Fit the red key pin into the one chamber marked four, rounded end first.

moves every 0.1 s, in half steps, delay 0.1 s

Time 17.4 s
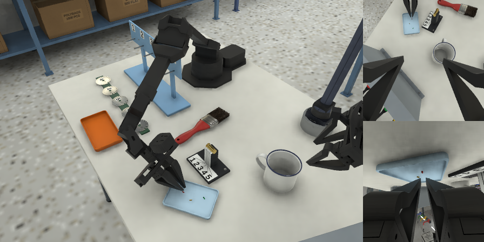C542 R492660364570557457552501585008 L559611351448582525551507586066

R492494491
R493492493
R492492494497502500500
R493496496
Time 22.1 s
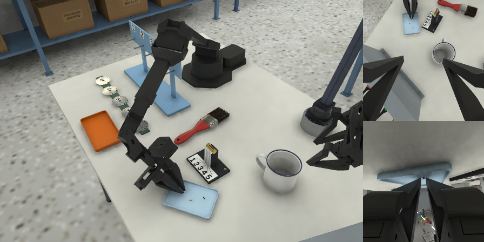C542 R491663364570557457552500585008 L559611351448582525551507586066

R496438499
R496454499
R494474497496502501500
R492488494497502500500
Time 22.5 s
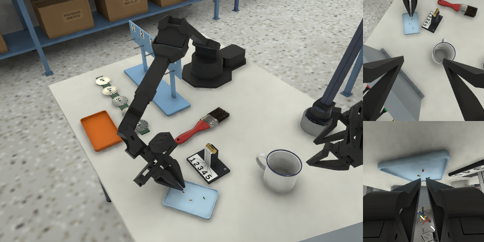C542 R492659364570557457552501586008 L559611351448582525551507586066

R492494494
R492498494
R490496493497502500500
R492494491
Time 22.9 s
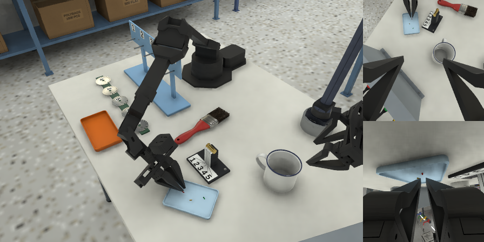C542 R492661364570557457552500585008 L559611351448582525551507586066

R492496494497502500500
R492494494
R493496496
hold
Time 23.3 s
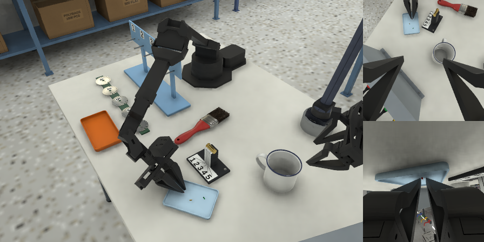C542 R492663364571557457552499585008 L559611351448582525551507586066

R492496497499500501500
hold
hold
R493498498
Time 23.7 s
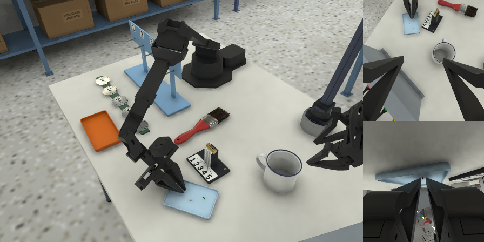C542 R492663364571556457552499585008 L559611351448582525551507586066

R492500500500502503500
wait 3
R494486497497500503500
R496474493496500504500
R497472491
R497472491496500504492
hold
hold
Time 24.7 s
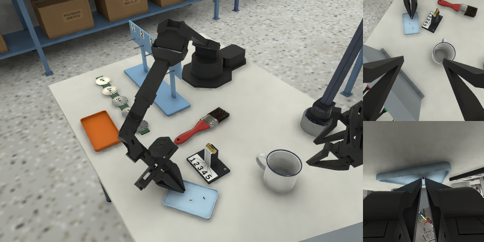C542 R492663364571556457553499585002 L559611351448582525551507586066

hold
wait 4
R499472493493498504506
hold
R497462491
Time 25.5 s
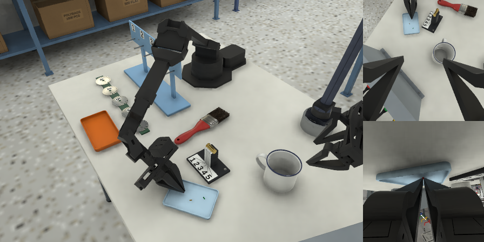C542 R492663364570556457553499585002 L559611351448582525551507586066

R496444487489500505500
R496428484487500507500
R495418483484500510500
R495412483483500508500
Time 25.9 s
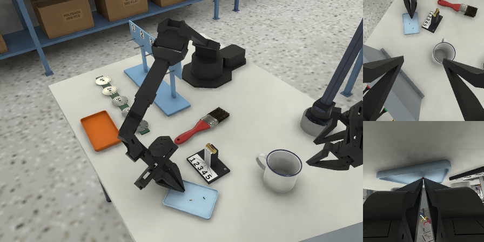C542 R492661364570557457552500585002 L559611351448582525551507586066

R495416483
R497426486486500505500
hold
hold
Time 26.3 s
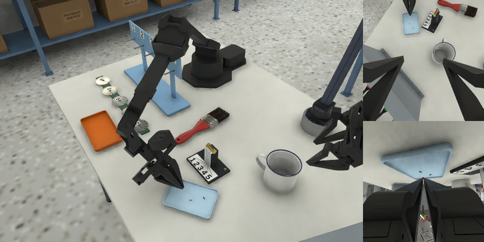C542 R491657363569557455552504585002 L559611351448582525551507586066

hold
R497446489
R502438490489498508500
R509424495490496513500
R518410505491492525500
